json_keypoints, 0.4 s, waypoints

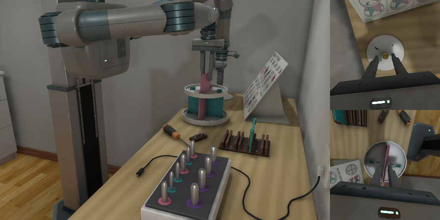R 468 203 193, 0 0 -100, -100 -7 0, 22. L 415 586 49, 0 0 -100, 14 -99 0, 48. Base. Camera 877 -943 456, -45 83 -32, 88 47 -1
{"right": {"points": [468.3, 203.2, 313.5, 489.4, 204.7, 193.5, 447.4, 201.9, 193.4]}, "left": {"points": [415.0, 586.2, 169.3, 420.2, 552.6, 49.3, 410.5, 619.9, 49.3]}, "base": [0.0, 0.0, 0.000]}

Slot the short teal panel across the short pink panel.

{"right": {"points": [467.9, 203.0, 315.6, 489.0, 204.6, 195.6, 447.1, 201.8, 195.6]}, "left": {"points": [414.8, 586.1, 170.0, 420.0, 552.5, 50.0, 410.4, 619.8, 50.0]}, "base": [0.0, 0.1, 0.000]}
